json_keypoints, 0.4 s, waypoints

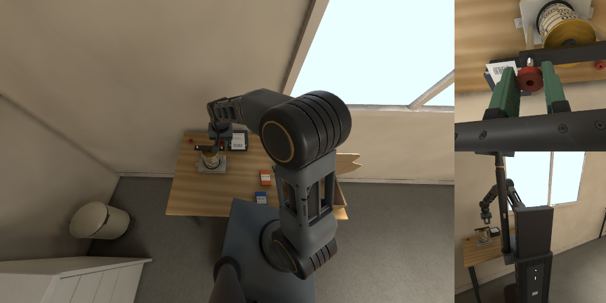R 389 298 230, -1 0 -100, -25 97 0, 29. Base. Head 13 58. Camera 8 182 782, 52 12 -85, 23 -97 0
{"arm": {"points": [390.2, 298.0, 350.2, 395.2, 274.2, 230.1, 383.0, 321.7, 230.2]}, "base": [0.0, 0.0, 0.000], "head": [0.228, 1.007]}

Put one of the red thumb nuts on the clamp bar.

{"arm": {"points": [391.6, 298.1, 342.8, 395.5, 278.4, 222.8, 385.5, 317.5, 222.8]}}
